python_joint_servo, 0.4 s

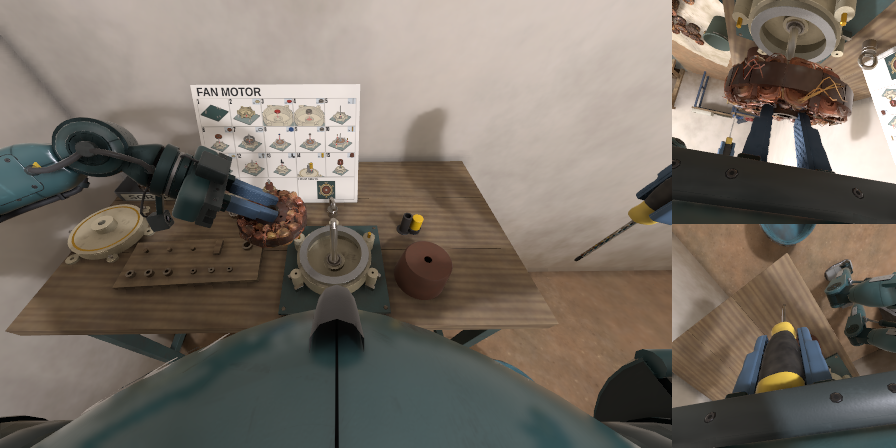R joints 121 87 -90 119 -71 115 -33, 310 -389 292, 1 3 -100, -94 35 0, 29. L joints 71 70 -70 128 -67 49 -34, 377 110 213, 12 -79 -60, 99 15 -1, 23. Torso joints 389. Base. Head 0 50. Camera 107 0 493, 64 0 -77, 0 -100 0
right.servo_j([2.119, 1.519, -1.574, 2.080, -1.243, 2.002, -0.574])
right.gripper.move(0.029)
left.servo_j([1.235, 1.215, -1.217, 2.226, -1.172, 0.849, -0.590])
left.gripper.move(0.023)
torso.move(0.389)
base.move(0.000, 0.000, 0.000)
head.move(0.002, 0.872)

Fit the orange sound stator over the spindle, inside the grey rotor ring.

right.servo_j([2.119, 1.522, -1.574, 2.079, -1.244, 2.001, -0.578])
right.gripper.move(0.000)
left.servo_j([1.253, 1.138, -1.233, 2.226, -1.252, 0.826, -0.496])
left.gripper.move(0.000)
